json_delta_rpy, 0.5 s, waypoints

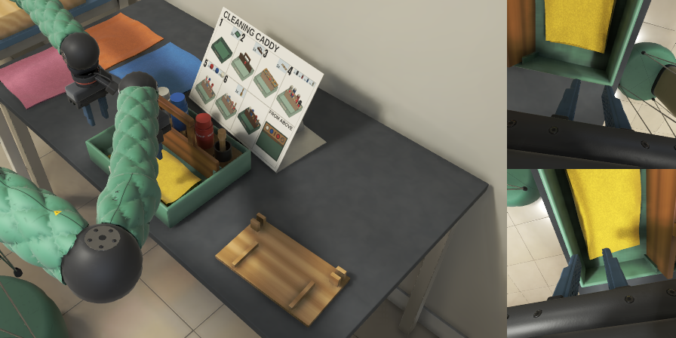R 523 -432 944, 0 0 -100, 100 -4 0, 31. L 530 -208 943, 0 0 -100, -100 4 0, 32. Base. Camera -31 -1273 1929, 51 46 -72, 67 -74 0

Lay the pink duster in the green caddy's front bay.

{"right": {"position": {"x": 13.3, "y": 116.9, "z": 1.4}, "rotation": {"roll": 0.0, "pitch": -0.2, "yaw": 0.0}, "grip": 0.42}, "left": {"position": {"x": 13.6, "y": 116.7, "z": 1.9}, "rotation": {"roll": -0.5, "pitch": -0.1, "yaw": 0.1}, "grip": 0.42}, "base": {"forward": -0.4, "left": 0.6, "turn_left": 0.0}}
